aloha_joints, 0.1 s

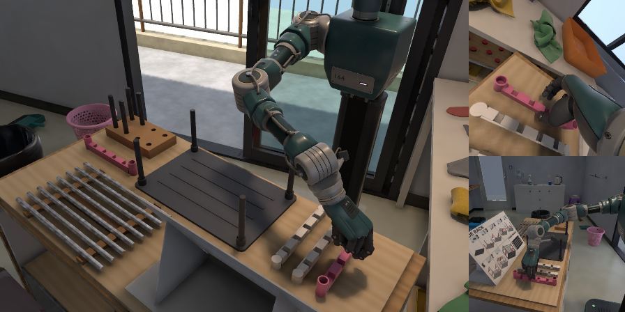R joints 77 -1 -87 64 95 -54 -31, 534 242 846, -1 -1 -100, 1 100 -1, 33, tips 15 23 125, 24 70 125, 7 71 126, -10 41 65, -22 40 59. Torso joints 639. Base. Camera 1190 411 1536, -65 -49 -58, -62 79 2
[1.348, -0.011, -1.524, 1.116, 1.665, -0.949, -0.540, 0.34, 0.015, 0.023, 0.125, 0.024, 0.070, 0.125, 0.007, 0.071, 0.126, -0.010, 0.041, 0.065, -0.022, 0.040, 0.059, 0.639, 0.000, 0.000, 0.000]

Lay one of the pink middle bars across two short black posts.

[1.346, -0.015, -1.524, 1.112, 1.662, -0.944, -0.543, 0.34, 0.015, 0.023, 0.125, 0.024, 0.070, 0.126, 0.006, 0.071, 0.126, -0.010, 0.041, 0.065, -0.021, 0.040, 0.058, 0.639, 0.000, 0.000, 0.000]
